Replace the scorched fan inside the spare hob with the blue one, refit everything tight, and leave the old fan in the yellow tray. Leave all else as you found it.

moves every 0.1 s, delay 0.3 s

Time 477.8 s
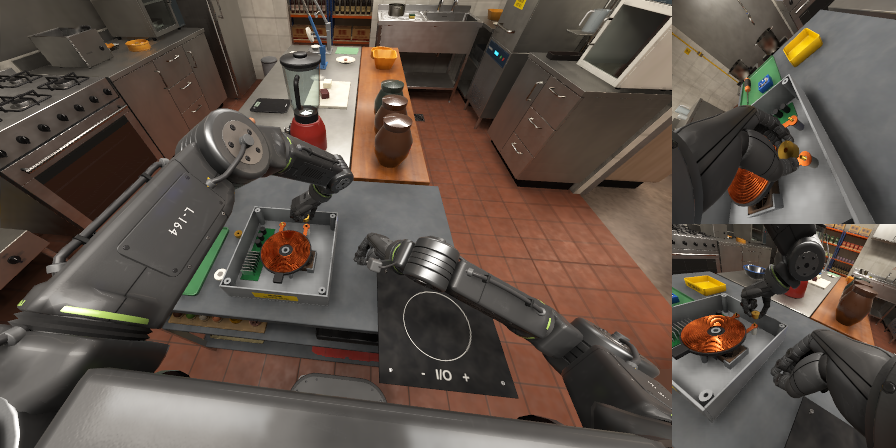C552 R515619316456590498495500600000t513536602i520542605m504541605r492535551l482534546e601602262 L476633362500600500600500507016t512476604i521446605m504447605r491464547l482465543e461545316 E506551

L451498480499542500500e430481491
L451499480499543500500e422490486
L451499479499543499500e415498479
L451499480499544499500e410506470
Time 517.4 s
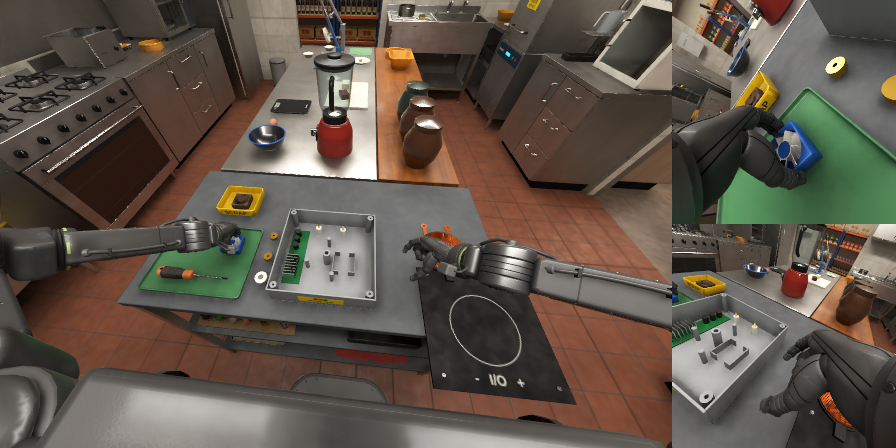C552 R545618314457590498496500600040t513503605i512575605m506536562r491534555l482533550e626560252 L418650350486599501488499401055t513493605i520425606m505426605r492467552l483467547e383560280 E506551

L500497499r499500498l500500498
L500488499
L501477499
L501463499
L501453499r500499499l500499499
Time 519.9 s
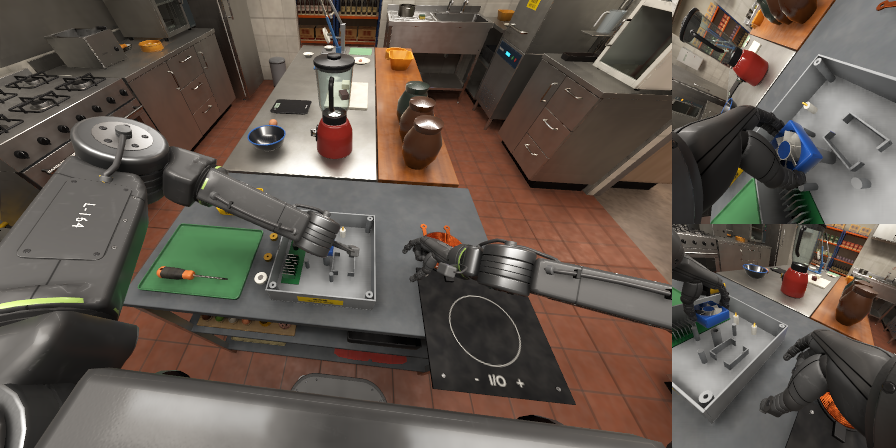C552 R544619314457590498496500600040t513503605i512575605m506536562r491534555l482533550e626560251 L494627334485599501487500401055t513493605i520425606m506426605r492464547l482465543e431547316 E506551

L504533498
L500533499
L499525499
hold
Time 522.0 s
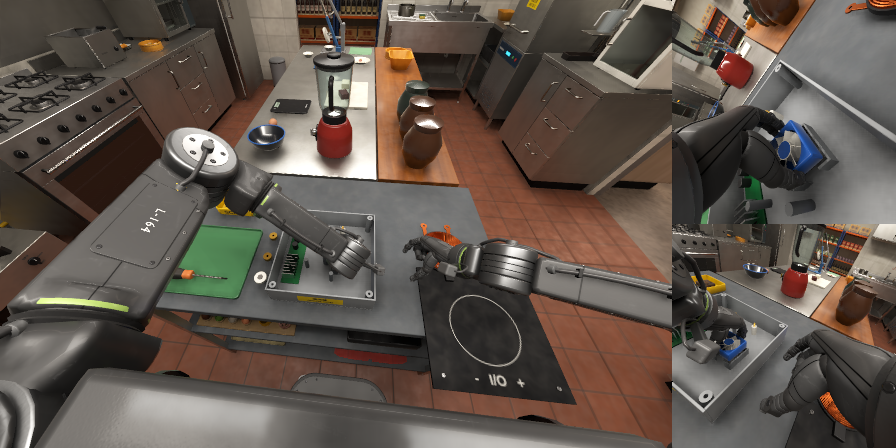C552 R544618314456590498496500600040t513503605i512575605m506536562r491534555l482533550e626560251 L506642331485599502487500401055t513493605i520425606m506426605r492464547l482465543e448554318 E506551

hold
L499501499
L499503499
L499505499
L500506499500500499500
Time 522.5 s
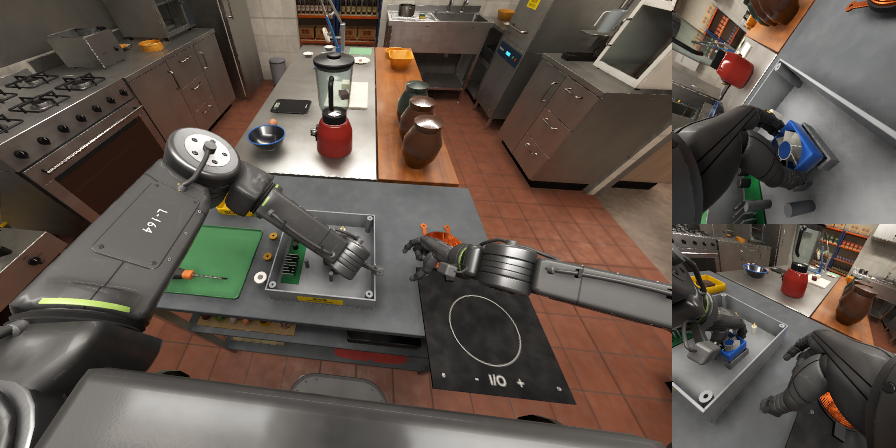C552 R544618314456590498496500600040t513503605i512575605m506536562r491534555l482533550e626560251 L506642331485599502487500401055t513493605i520426606m505426605r492464547l482465543e449554318 E506551

L500506499
L499506499
L499506499
L499506499
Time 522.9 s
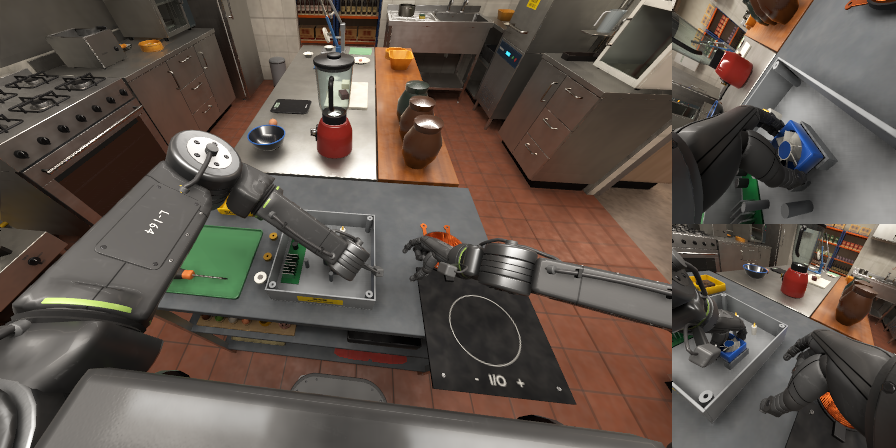C552 R544618314456590498496500600040t513503605i512575605m506536562r491534555l482533550e626560251 L506644331485599502487500401055t513493605i520426606m505426605r492464547l482465543e449555318 E506552

L499506499
L499506499
L499506499
L499506499
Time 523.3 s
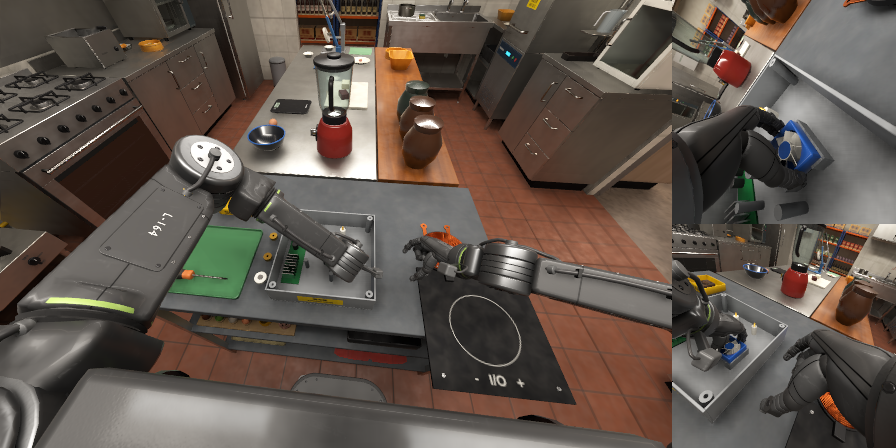C552 R544618314456590498496500600040t513503605i512575605m506536562r491534555l482533550e626560251 L506646331486599502487500401055t513493605i520426606m506426605r492464547l482465543e449557318 E506552

L499506499t500478497
L499505499
hold
L499502499
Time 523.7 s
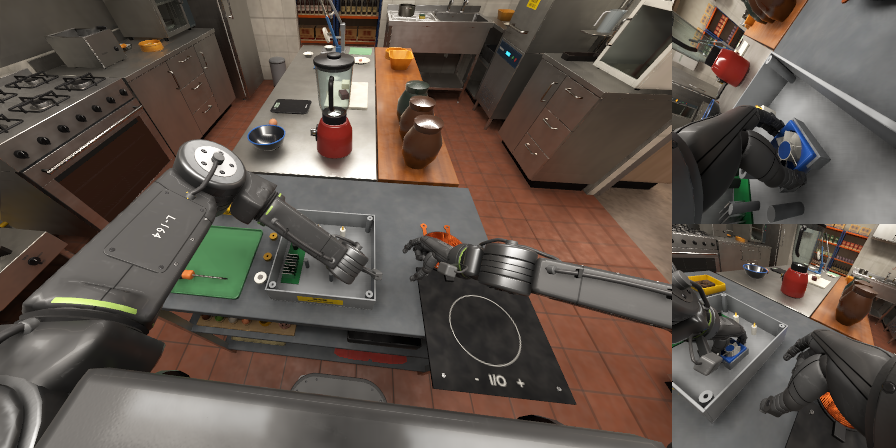C552 R544618314456590498496500600040t513503605i512575605m506536562r491534555l482533550e626560251 L506648331486599502487500401055t513493605i520426606m506426605r492464547l482465543e450558318 E506552

hold
hold
Lt501484499i500507500m499510499
Lt500495500i500502500m500503500
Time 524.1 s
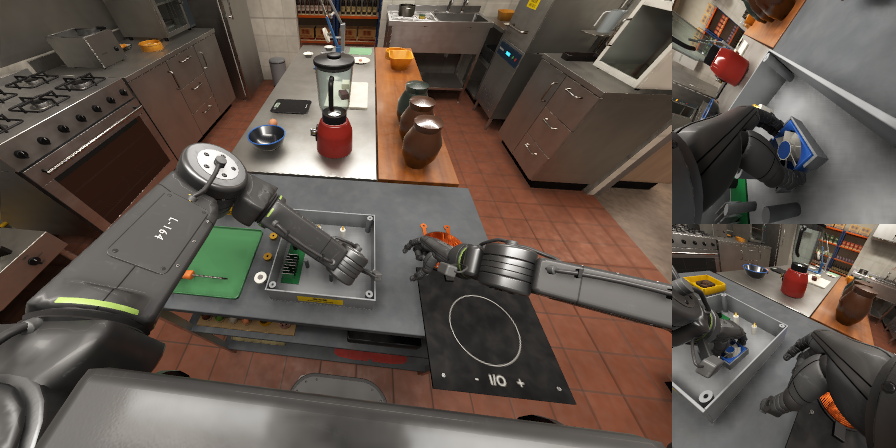C552 R544618314456590498496500600040t513503605i512575605m506536562r491534555l482533550e626560251 L506649332486599502487500401055t512493605i520426606m505426605r492464547l482465543e450559318 E506551

Lt500501500i500499500m500499500
Lt500501500i500499500
Lt500502500i500498500m500498500
Lt500502500i500498500m500498500
Lt500507500i500494500m500494500r500500501l500501501
Lt500509500i500492500m500493500r500501504l500500502
Lt500507500r500501503l500502504
Li500498500r500501505l500501502
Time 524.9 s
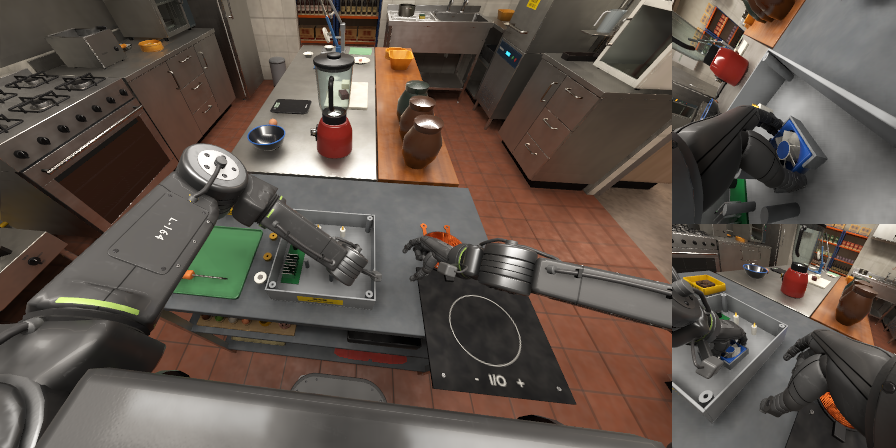C552 R544618314456590498496500600040t513503605i512575605m506536562r491534555l482533550e626560251 L506650331486599502487500401061t512496605i520422606m505423605r492464547l482465543e450560317 E506551

Li500502500r500501504l501502503
Lr500501504l501501503
Lr500500502
Lr500500502
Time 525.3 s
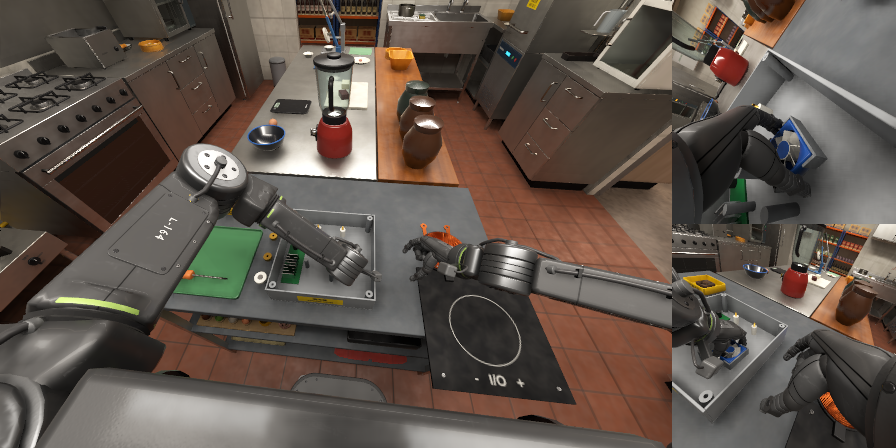C552 R544618314456590498496500600040t513503605i512575605m506536562r491534555l482533550e626560251 L506650331486599502487500401076t512505605i520415606m505417605r492466552l481467546e450560318 E506552

Ll500500501
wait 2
L499490499e501490501
L499480499
L499466499
L499455499
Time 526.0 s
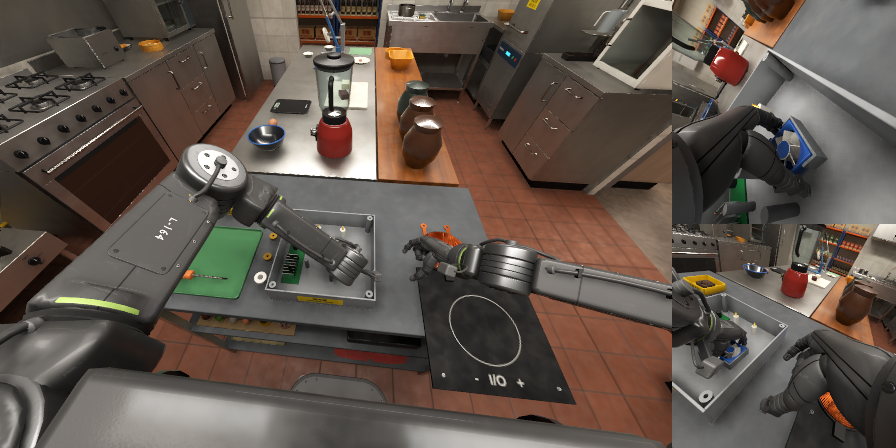C552 R544618314456590498496500600040t513503605i512575605m506536562r491534555l482533550e626560251 L506650331486599502487500401075t512505605i520417606m505417605r492466556l482468550e450560318 E506552

L499445499e488460500
L499443499e489459498
L499456499
hold
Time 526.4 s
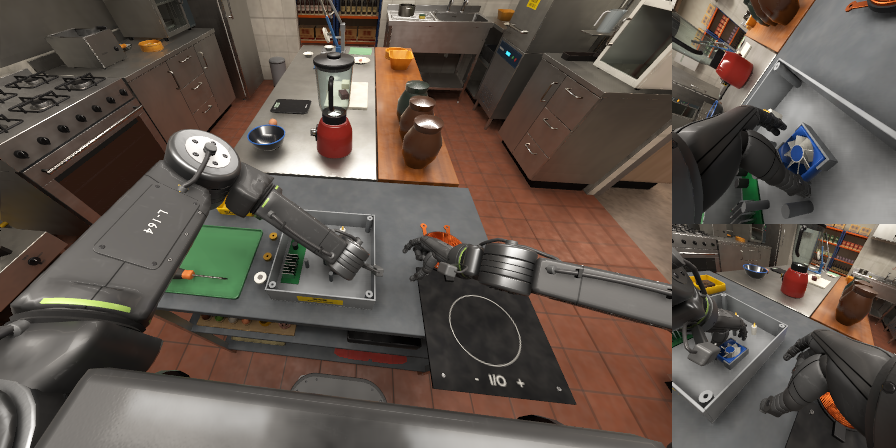C552 R544618314456590498496500600040t513503605i512575605m506536562r491534555l482533550e626560251 L506641331486599502487501401075t512505605i520417606m505417605r492466556l482468550e448553318 E506552

hold
hold
hold
hold
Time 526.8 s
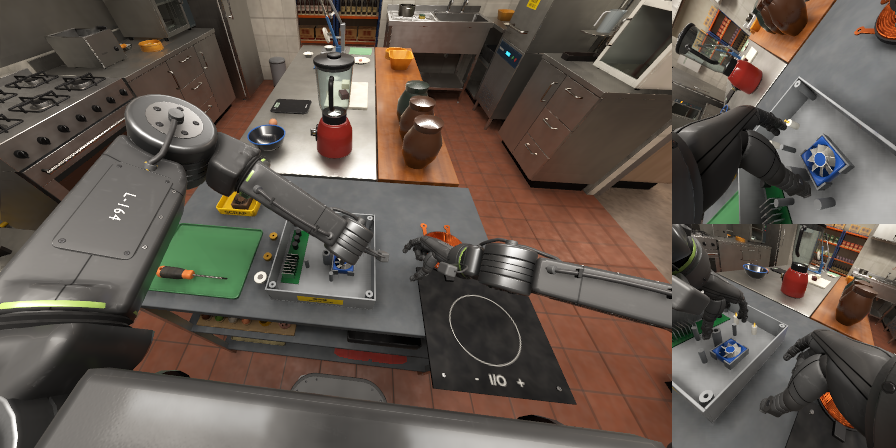C552 R544618314456590498496500600040t513503605i512575605m506536562r491534555l482533550e626560251 L506626331486599502487501401075t512505605i520417606m505417605r492466556l482468550e445542318 E506552

hold
Li499499500m500505499
Lt501502499i497497499m499524494
Lt500505499i494495499m499542476
Lt500506499i494495499m500539462
Lm501523467
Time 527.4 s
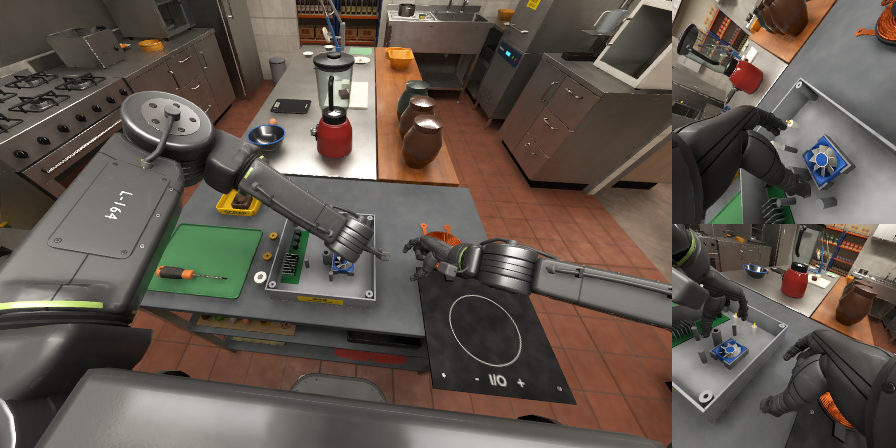C552 R544618314456590498496500600040t513503605i512575605m506536562r491534555l482533550e626560251 L506625331486599502487500401075t512505605i520417606m505417605r492466556l482468550e445542317 E506552

hold
Lm500502494
Lm500501495
hold
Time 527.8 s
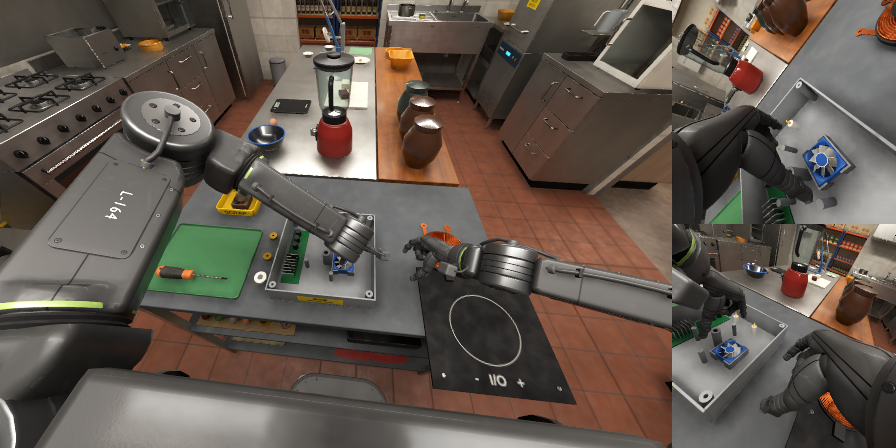C552 R544618314456590498496500600040t513503605i512575605m506536562r491534555l482533550e626560251 L506626331486599502487500401060t512510603i514412604m505462571r492466556l482468550e445542317 E506551

hold
R515504514500502498500t499502500i500496500 L510501508499499494500t500491501i499505501
R530509528499505496500t499503500i500495500 L522502516498498488500t500486501i499510501
R543513540499507494500t500503500i500495500 L531503523497498483500t500485501i499512501
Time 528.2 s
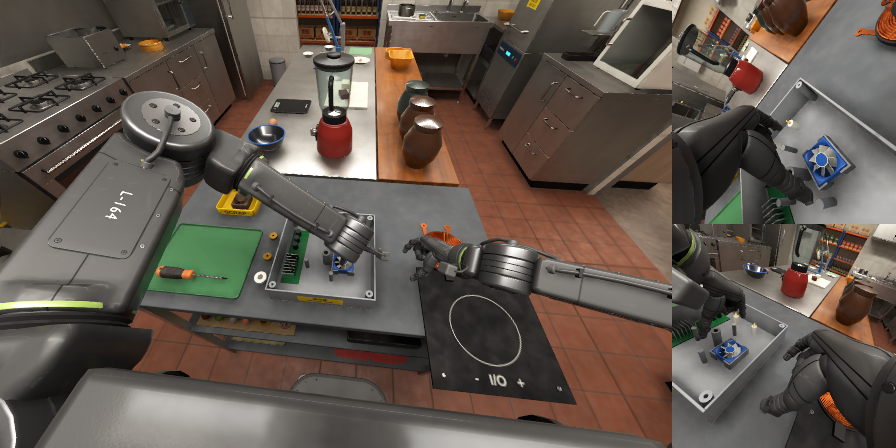C552 R544618314456590498496500600040t513503605i512575605m506536562r491534555l482533550e626560251 L506626331486599502487500401059t512510603i513413604m505464563r492466556l482468550e445542317 E506552

R548515545498507493500 L534504526497497481500t500488500i500507499
R549515547498507493500t500502500 L535504527497497480500t500494500e503518501
R549515547499507493500t500502500 L534505527497497480500t500496500i500504499
R549515546499508492500t500502500e493497520 L535505526497497480500t500497500i500497500r500500499
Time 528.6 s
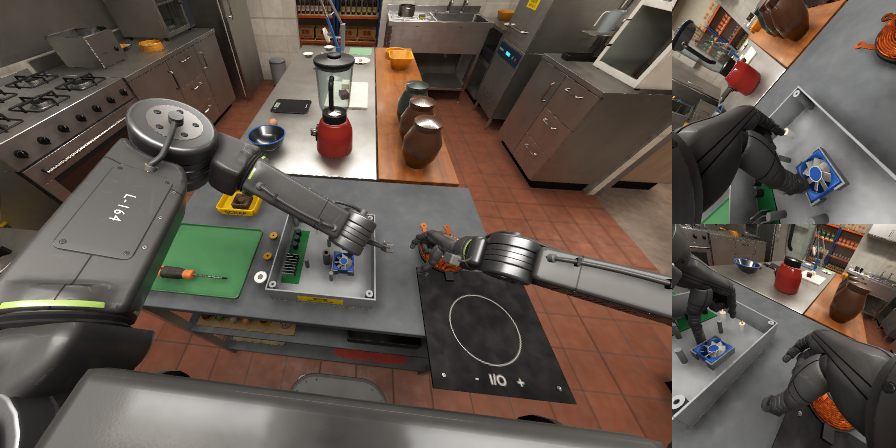C552 R552621321459591499500501600036t512505605i512571605m506536562r491534555l482533550e626559252 L512626335495600500489499401042t513498604i512423607m505464562r492466556l482468550e445545318 E506552

R547514543499508493500t500499500i500498500 L533504525497497480500t500499500i500501500r499500500
R534509531499506494500r500500499l500500499 L524502518i500501500
R519505517t500501500i501500500r501500500l501500500 L513501510499499491500r500500499
Rt500501500i500499500l500500499 Lm500500499l500499499
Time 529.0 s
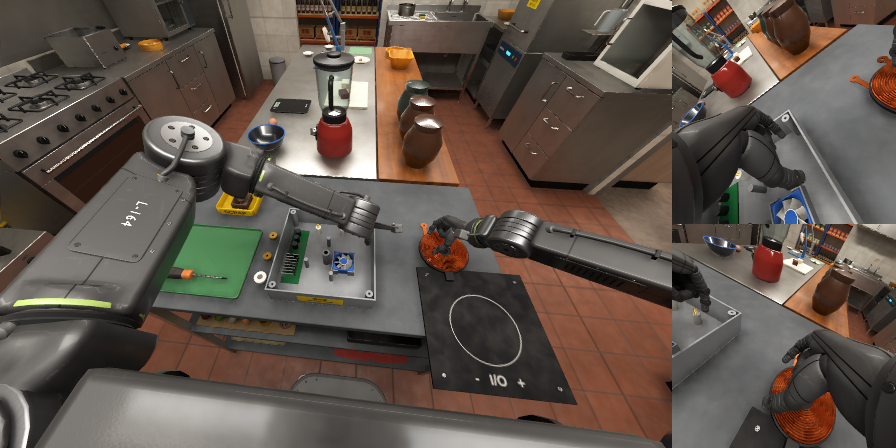C552 R568626336466594499507503600033t512507605i512570605m506536562r491534555l482533550e624559256 L524628344516599496492497400033t512492604i512428606m505464562r492466556l482468550e446550318 E506552

R502499501r500500499 Lt500499500i501500500m500499500r501500500l500499500
Rm500500499
Rt500499500i500501500m499500500r499500500l500500501 L499500499m500500499r500500499
Rt500502500r500500501 Lm500500501r499500500 B500499500
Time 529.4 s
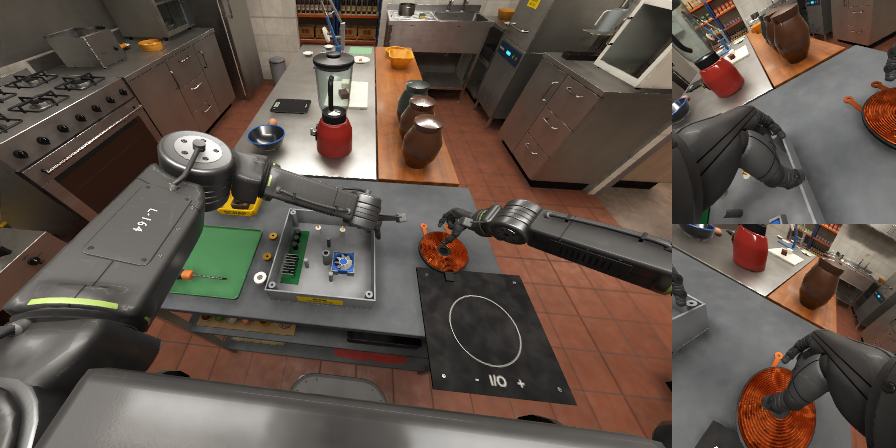C552 R577629343470595500512504599033t512507605i513569605m506536562r492534555l482533550e623558259 L531629348528596494493496400032t512491604i512429606m505464562r492466555l482467550e448555317 E506551

Rm500500501 Lt500499500i499501500m500501500 B500492500
Ri500501500 B500479499
L501499498m500500499r500500499l500500499 B499466499
R505501498 Lt500501500i500501500m500500501r500500501l500501500 B499457499
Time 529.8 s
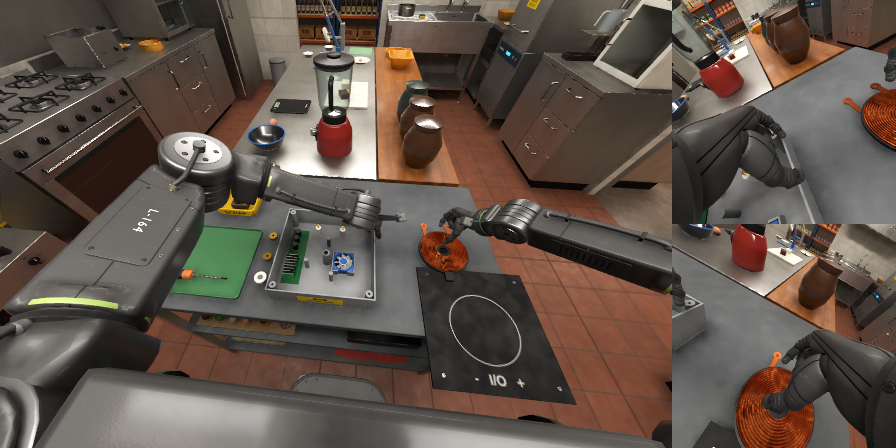C552 R577629344471596500513504599033t512507605i513569605m505536562r491534555l482533550e623558260 L531629348529596494493496400032t512490604i513428606m505463561r492466554l482467550e448555318 E506552

B499453499
Lm500500501 B499456499
Lt500501500 B499464499
B499477500
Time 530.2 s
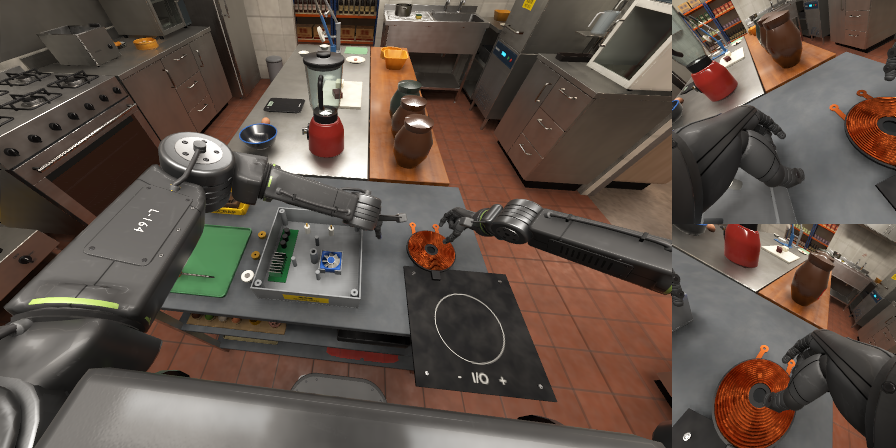C552 R578628344471596500513504599031t513509605i513570605m505536562r492534555l482533550e624558259 L532629348529595494493496400031t513490604i512429606m505464562r491466554l482467549e449555318 E506551

hold
hold
hold
hold
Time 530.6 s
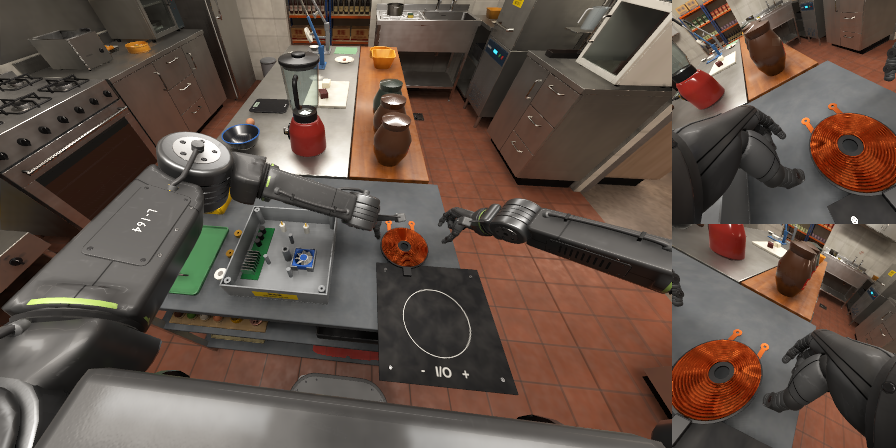C552 R576629344470595500513504599031t512509605i513570605m505536562r492534555l482533550e620558260 L529629348528596494493496400031t512491604i513430606m505464563r491466556l482467550e444555318 E506552

hold
hold
hold
hold
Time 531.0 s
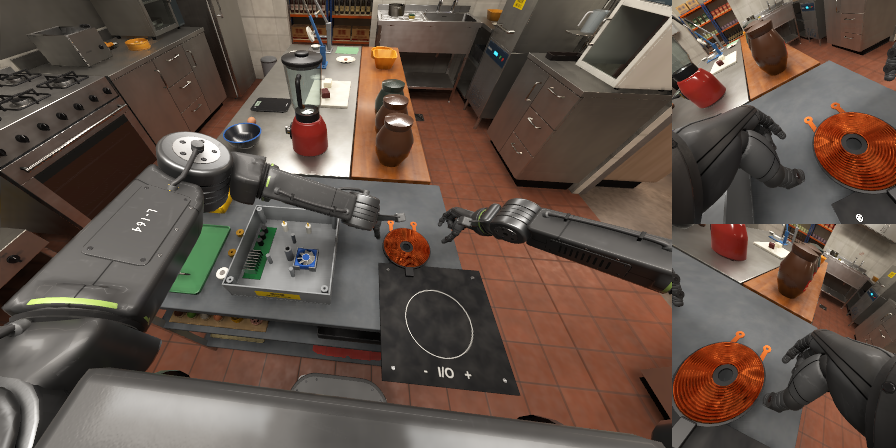C552 R578628344471596500513504599031t512509605i513570605m505536562r492534555l482533550e624558260 L531629348529595494493496400031t512491604i513430606m505464563r491466556l482467550e449555318 E506551

hold
hold
hold
hold
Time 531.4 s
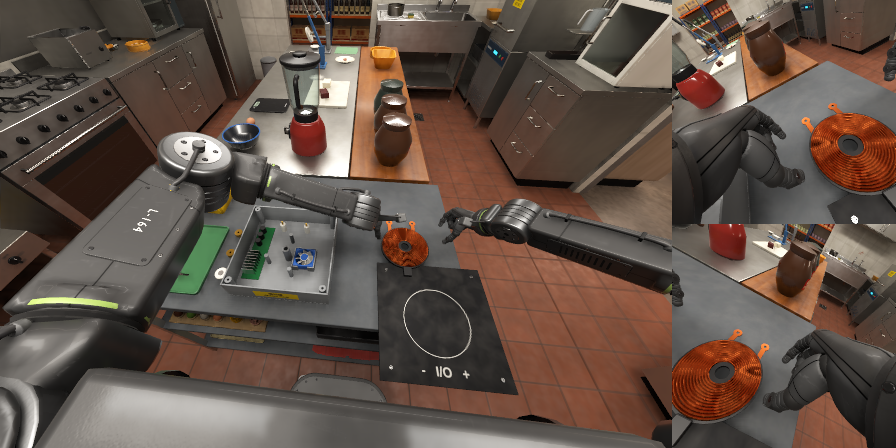C552 R577629344470596500513504599031t512509605i513570605m505536562r492534555l482533550e622558260 L531629348529596494493496400031t512491604i513430606m505464563r491466556l482467550e447555318 E506552

hold
R499501499 L499502499
R499514499 L500514499
R500529499 L503528499
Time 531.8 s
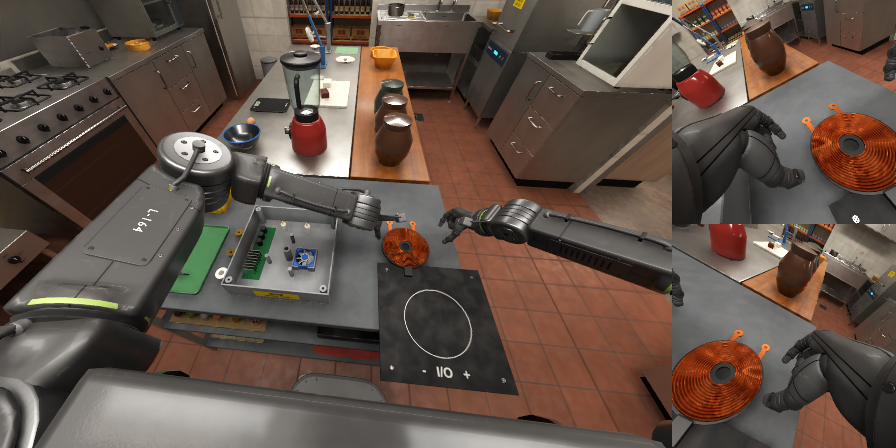C552 R577629344470596500513504599031t512509605i513570605m505536562r492534555l482533550e623558260 L531629348529596494493496400031t512491604i513430606m505464563r491466556l482467550e447555318 E506551

R501540499 L505540498500499500500
R501544500500499500500 L506544498e516531495
R500542500 L505542498e515530494
R499537499 L504537498e511530493
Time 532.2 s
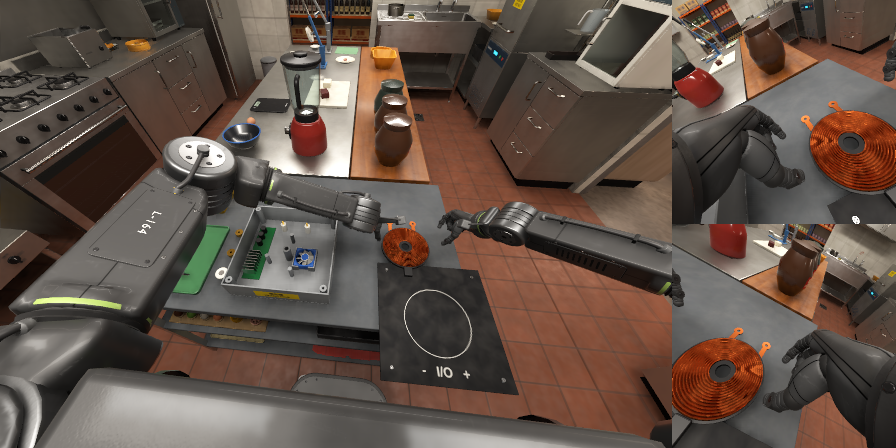C552 R578632344471596500513504599031t512509605i513570605m505536562r492534555l482533550e622560261 L531632348529596494493496400031t512491604i513430606m505464563r491466556l482467550e449558318 E506551

R497530499501500500500 L503531498e507531492
R495523499 L503524498
R492515499 L506515498
R488508499 L510507498
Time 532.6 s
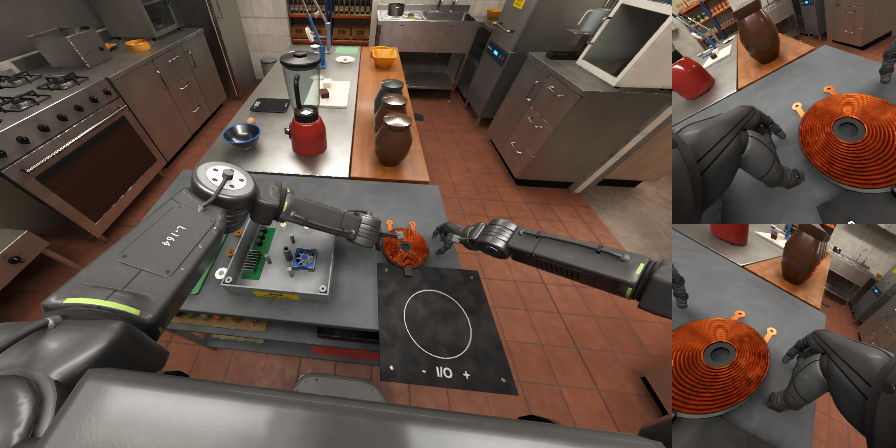C552 R578646344470595500512504599031t512509605i513570605m505536562r492534555l482533550e619566264 L533646348529596494494496400031t512491604i513430606m505464563r491466556l482467550e453568316 E506551

R486503500 L512503498
R485500500 L513500498
L509500498
R492499500
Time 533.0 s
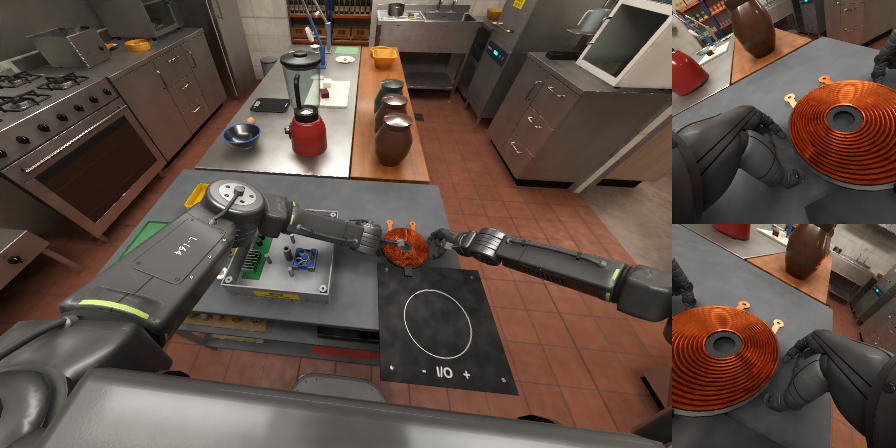C552 R576653344470595500512504599031t512509605i513570605m505536562r492534555l482533550e618570265 L536653348529596494494496400031t512491604i513430606m505464563r491466556l482467550e455574314 E506552

Rt504500500 L503500498500500499500t504500501
Rt506500500 Lt506500501
Ri502499500 Li502501500
Rt507500500 Lt507499500
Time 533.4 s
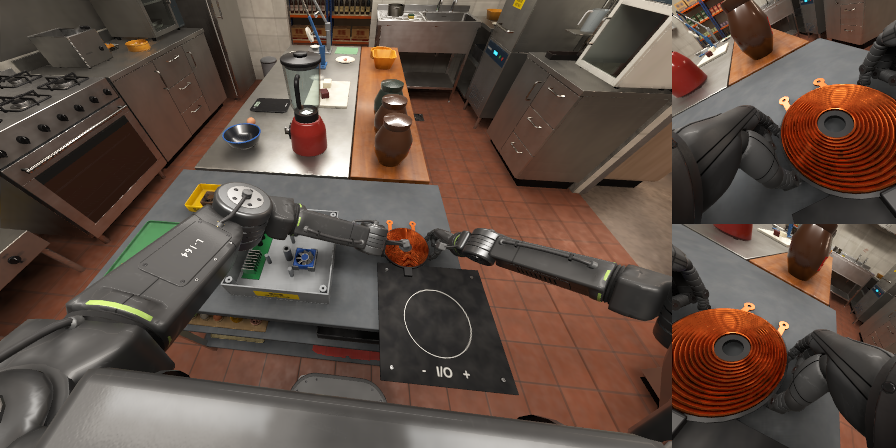C552 R573653345471596500512503599032t508509605i511570605m505536562r492534555l482533550e617572266 L538653348529596495494496400032t508491604i511430605m505464563r491466556l482467550e458575313 E506552

R495498499t508501500 L502499498t506500500m500500499r500500499
R496496499t509501500i503499500 L502496498t505499500i502502500
R496493499t510501500 L502493498l501500499
R495490499t510501501i503498501 L502491498m500500499
R495488499t511501501 L502488498
R495485499 L502486497
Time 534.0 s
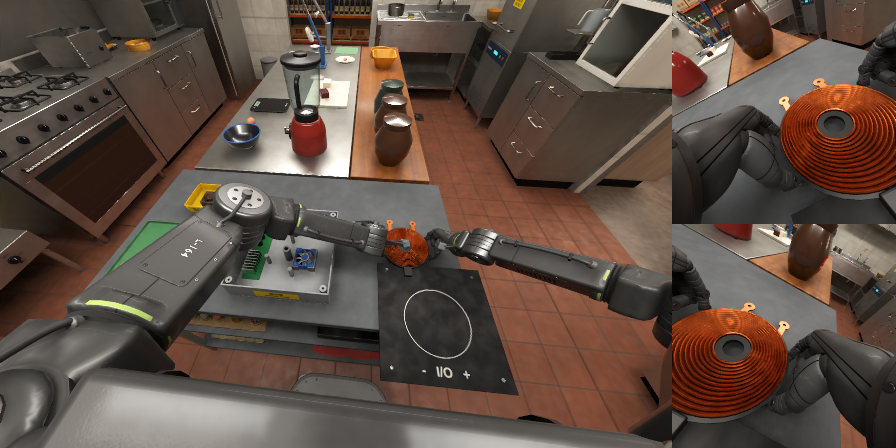C552 R573653344471596500512503599032t509509604i512570605m505536562r492534555l482533550e617571266 L538653348529596495494497400032t508492604i511430605m505464562r491467555l482468550e458575313 E506552

R495483499t511502500 L502483497
R495479499t508502500 L502479497e500486504
R495477499t504502500i501499500m500500499r500500499l500500499 L502476498
R495481499t502502500i500499500 L502481497
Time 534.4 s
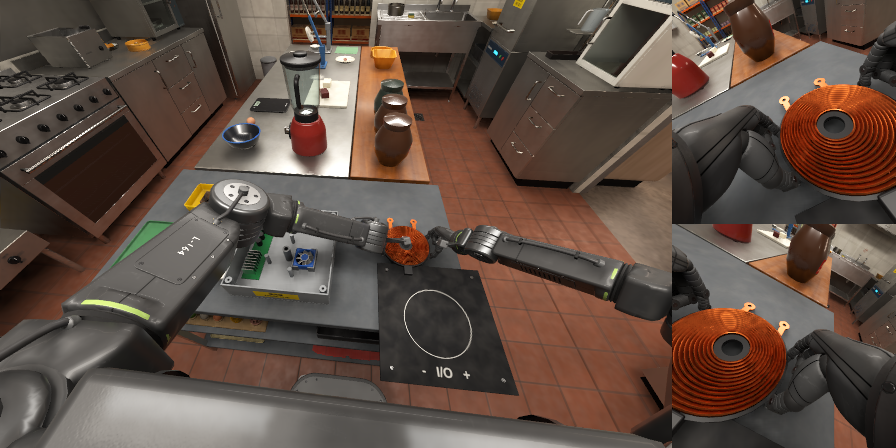C552 R573649344471596500512503599033t510508604i512570606m505536562r492534555l482533550e618570265 L538650348529596495495496400032t507492604i511430605m505464561r491467555l482467549e457574314 E506552

L502488498
Rm500500499 L502494498
hold
hold
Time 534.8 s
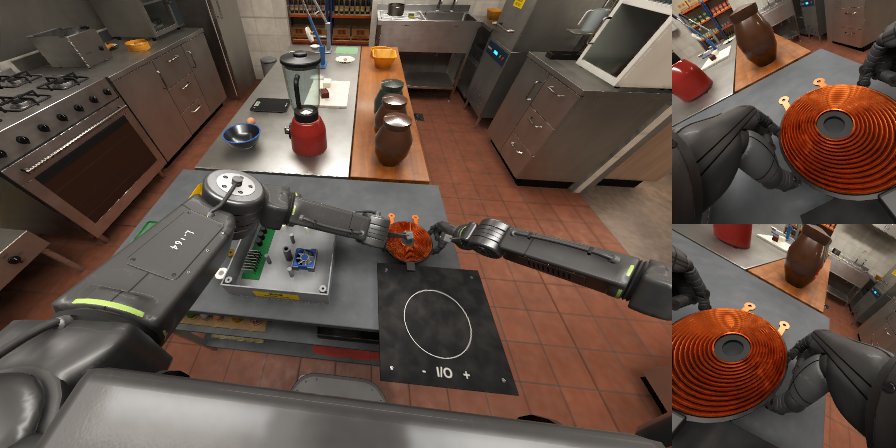C552 R573644344471596500512503599032t508508604i511570605m505536562r492534555l482533549e619567264 L538644348529596495494496400032t507492604i511430605m505464561r491467555l482467549e456570315 E506551

hold
R495480499499500500500e501488503 L501480498499501500500
R493464499497500500500 L499464498497501500500
R486457498 L491457498
R475462497497500500500 L481462497497501499500
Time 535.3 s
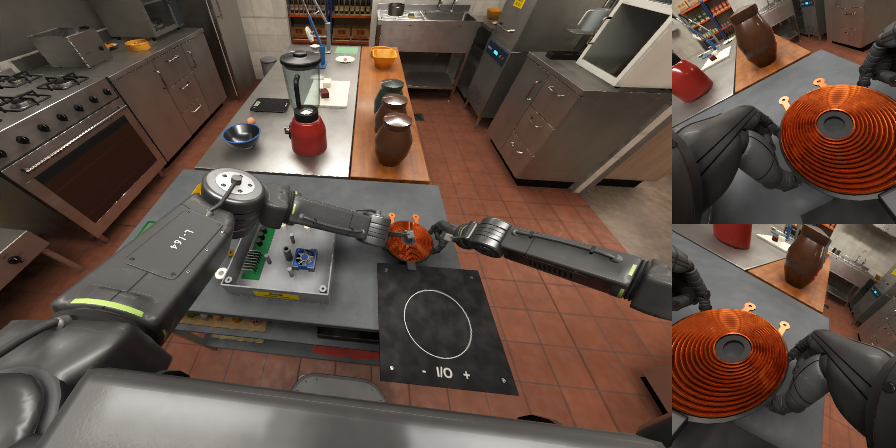C552 R573643344471596500512504599032t508509604i511570605m506536561r492534555l482533549e619567264 L539643348529596495494496400032t507492604i511430605m505464561r491467555l482467549e456569315 E506551

R462474495 L467474495e465480503
R450484495 L456485494e459483501
R443492494 L448492493e453487498
R440496493 L445496493
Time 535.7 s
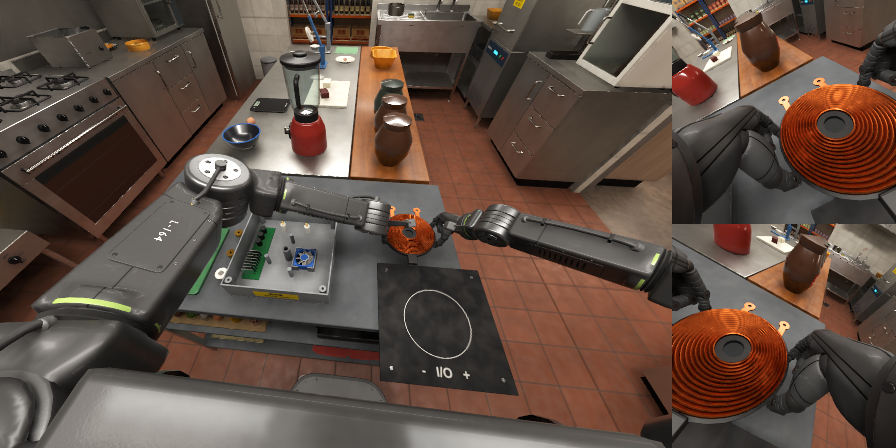C552 R570633344471596498513506599032t508509604i511570605m506536561r492534555l482533549e620561264 L536633347529595492494494400032t508492604i511430605m505464561r491467555l482467549e451562317 E506551

R438497493e477509531 L444497492
R438497493e475507532 L444498492
R438498493 L443498492
R438498492 L443498492
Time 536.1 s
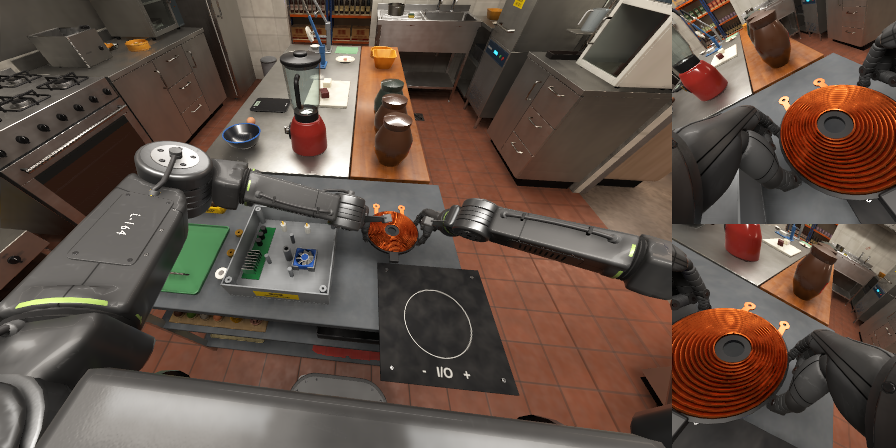C552 R555629343471596497513507599032t508509604i511570605m506536561r492534555l482533549e617562270 L521629346529595491494493400032t508492604i511430605m505464561r491467555l482467549e436558316 E506552

R438498492 L444498492
R438498492 L444498492e452492476
R438498493 L444498492e453491473
R439498492 L444498492e456491471
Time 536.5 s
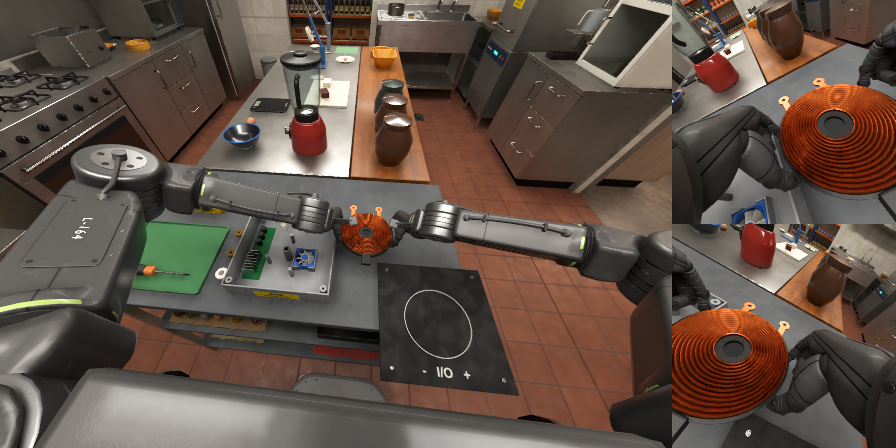C552 R537629341471596497513507599032t507509604i511570605m506536561r492534555l482533549e609566280 L503630345529595491494493400032t508492604i511430605m505464561r491467555l482467549e419556312 E506551

R439498493e455509528 L444498492
R439498492e453508526 L445498492
R439498492e451507524 L445498492
R440498492e449508521 L445498492
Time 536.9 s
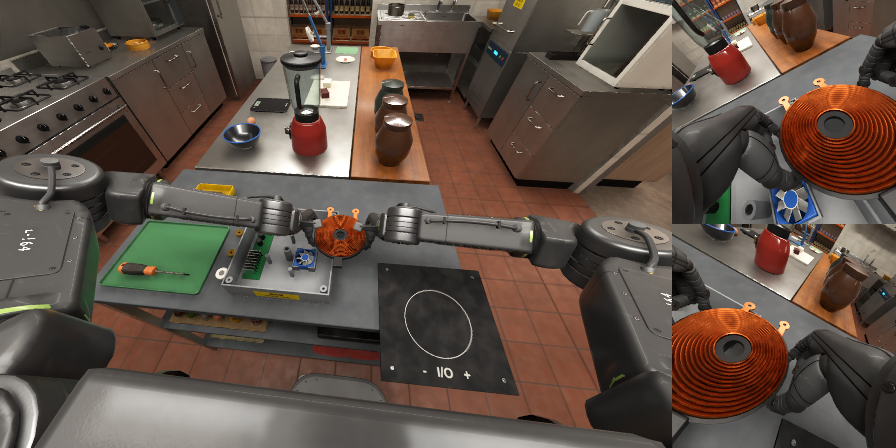C552 R519630340471596497513508599032t507509604i511571605m506536561r492534555l482533549e597570289 L484630343529595491494493400032t508492604i511430605m505464561r491467555l482467549e404554304 E506551

R440498493e448508518 L446498493e466501458
R443499493e449508514 L448499493
R451503493e455508510 L456503493
R461507494e463508506 L467507494
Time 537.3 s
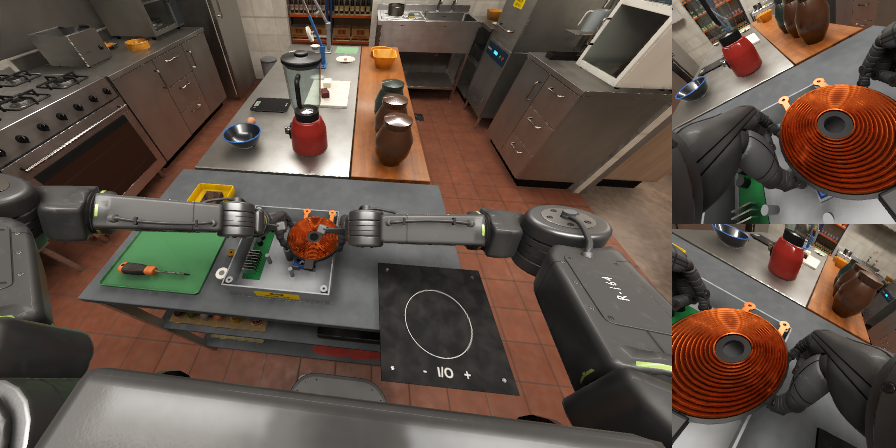C552 R501629338471596497513507599032t507509604i511571605m506536561r492534555l482533549e583572297 L466629341529595491494493400032t508492604i511430605m505464561r491467555l482467549e391552292 E506552

R475513495 L481514496
R486517497 L492517497
R494514498 L499514498
hold
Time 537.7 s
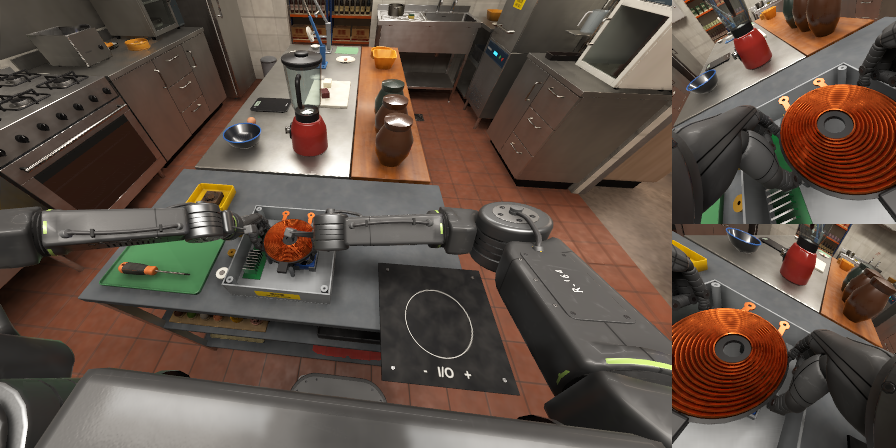C552 R485631337472596496513508599032t507509604i511571605m506536561r492534555l482533549e569575301 L451631340529595491494492400032t508492604i511430605m505464561r491467555l482467549e383553280 E506551

hold
hold
hold
R499499498500500501500
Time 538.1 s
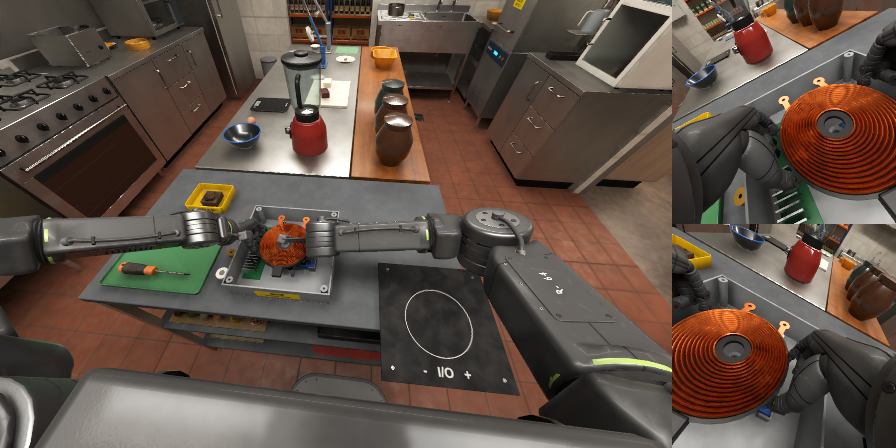C552 R482635336471596497513507599032t507509604i511571605m506536561r492534555l482533549e565578301 L447636340529595491494492401032t508492604i511430605m505464561r491467555l482467549e382554279 E506551

hold
hold
R500501498500500502500 L506498498500501501500
R501503498 L507499498501501502500
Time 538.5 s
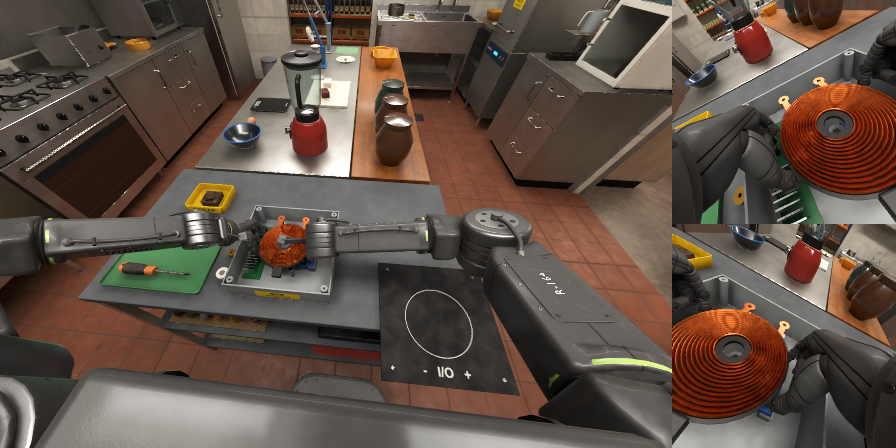C552 R482636336471596497513507599032t507509604i511571605m506536561r492534555l482533549e565578301 L447636340529595491494492400032t508492604i511430605m505464561r491467555l482467549e382555279 E506552

R502503498500500502500
R501501498
L505498498
hold
